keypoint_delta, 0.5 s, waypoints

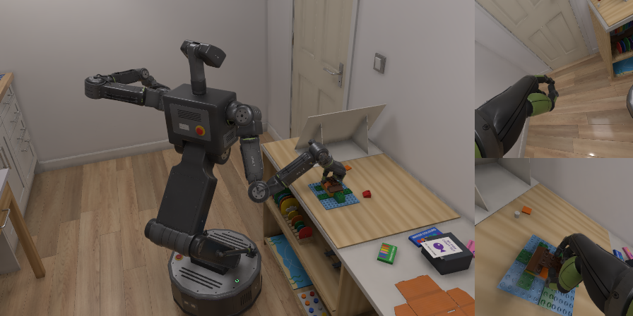R 377 1048 1475, -7 99 12, 96 3 27, 16, tips 16 25 107, 17 67 108, 6 44 66, -10 42 59, -22 40 53. L -435 886 2036, 1 100 2, -79 1 -61, 0, tips 33 -78 94, 29 -110 121, 5 -41 64, -9 -38 59, -22 -37 54. Base. Camera 1118, -2 52 85, 100 5 0

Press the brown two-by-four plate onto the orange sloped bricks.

R506512485503493536474492527t500504498i501496498m500500500r500500500l500500500 L500500500500500500500500500t500500501i500501500m500500500r500500500l500499501 B500500500
